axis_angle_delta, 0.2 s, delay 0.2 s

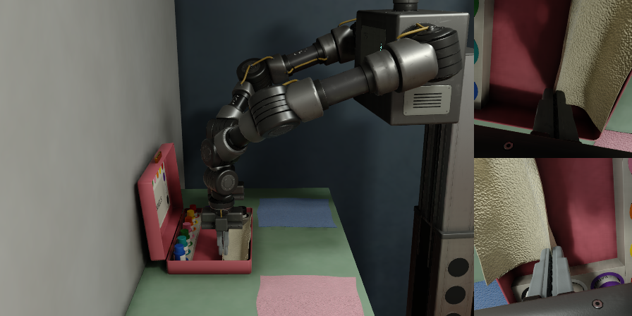R 537 -108 46, -1 0 -100, 100 -10 -1, 2. L 556 103 47, 0 0 -100, -100 9 0, 2. Camera 575 1427 723, -5 -95 -30, -100 6 -2

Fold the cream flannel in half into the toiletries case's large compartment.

right position: 2.2 -0.2 -1.3; rotation: 0.14 -0.97 0.18 0.2; gripper: 0.2
left position: 2.3 -0.1 -1.4; rotation: 0.45 -0.88 0.13 0.1; gripper: 0.0
